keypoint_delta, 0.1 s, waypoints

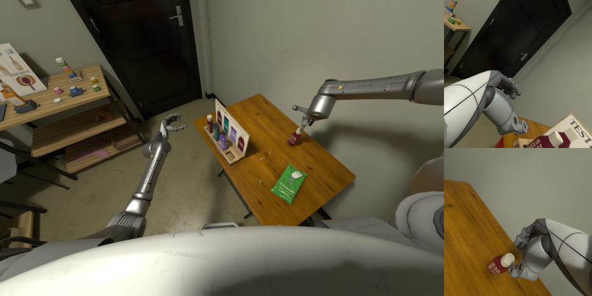R 435 600 533, 2 100 -2, 59 0 80, 43, tips 14 21 134, 25 81 136, 7 80 135, -12 81 132. L -227 613 582, 79 19 58, 58 5 -81, 60, tips 12 -13 134, 25 -89 136, 7 -89 136, -11 -89 131. Base. Camera 769, 0 84 55, 100 0 0

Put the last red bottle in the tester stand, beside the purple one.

R498522499504501503499500496t500501500i500499500m500501500r501500500 L500499500503500495499500503t500501500m500500500r500500500 B500500500
